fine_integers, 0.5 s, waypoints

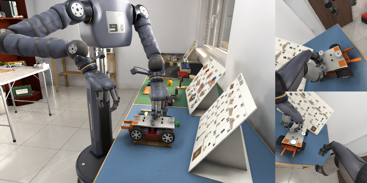R 471 -331 942, 0 0 -100, 97 26 0, 36, tips 15 21 124, 24 72 125, 6 72 125, -10 40 66, -21 40 59. L 517 -119 856, -1 -1 -100, -77 63 0, 18, tips 15 -30 124, 24 -63 125, 6 -63 125, -10 -43 56, -22 -42 51. Base. Camera 996 -686 1216, -68 66 -33, 70 72 0
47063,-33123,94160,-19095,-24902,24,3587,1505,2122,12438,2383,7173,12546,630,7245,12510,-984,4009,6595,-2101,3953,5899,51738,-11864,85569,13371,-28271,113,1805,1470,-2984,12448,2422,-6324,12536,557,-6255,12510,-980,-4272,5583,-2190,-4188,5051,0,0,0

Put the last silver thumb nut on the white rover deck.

47065,-33103,94170,-19095,-24904,28,3561,1569,2129,12444,2396,7250,12543,632,7251,12506,-990,4002,6553,-2148,3953,5833,51733,-11835,85482,13372,-28265,99,3673,1454,-2025,12452,2433,-7296,12533,558,-7219,12507,-980,-3972,5883,-2090,-3988,5551,-3,0,0
